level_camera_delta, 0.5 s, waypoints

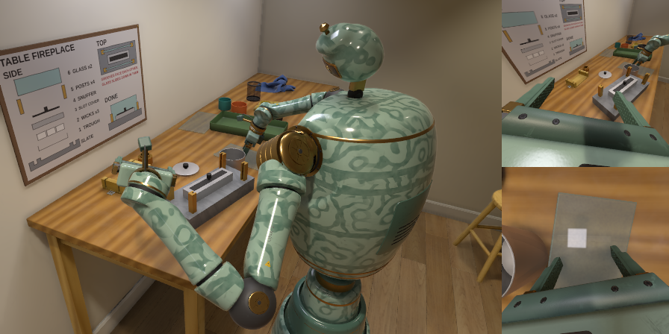R 14 741 1410, -38 92 5, 14 0 99, 90. L -233 460 773, -26 26 93, 94 29 19, 110. Base. Camera 761, 3 50 87, 100 -6 0

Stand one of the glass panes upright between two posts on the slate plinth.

R549505493500512499500 L500500501 B500500500
